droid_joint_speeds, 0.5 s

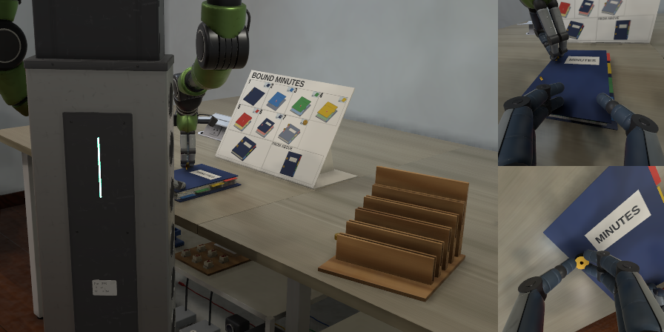R joints -18 -1 74 -9 -35 -165, 477 -103 51, -3 0 -100, -99 -16 3, 10, tips 0 -15 145, 12 12 146, -12 12 146. L joints -50 -12 57 125 -31 -43, 317 -77 42, 76 -50 -40, -60 -79 -15, 48, tips 0 32 145, 12 -33 147, -12 -33 147. Torso joints 796. Base. Camera -1341 -254 565, 96 -1 -28, -1 -100 2

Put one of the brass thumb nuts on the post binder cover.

[0.00, 0.01, -0.03, 0.00, 0.02, 0.00, 1.00, 0.000, 0.000, 0.000, 0.000, 0.000, 0.000, 0.000, 0.000, 0.000, 0.00, 0.00, 0.00, 0.00, 0.00, 0.00, 0.57, 0.000, 0.007, 0.001, 0.000, 0.000, 0.000, 0.000, 0.000, 0.000, 0.000, 0.000, 0.000, 0.000]
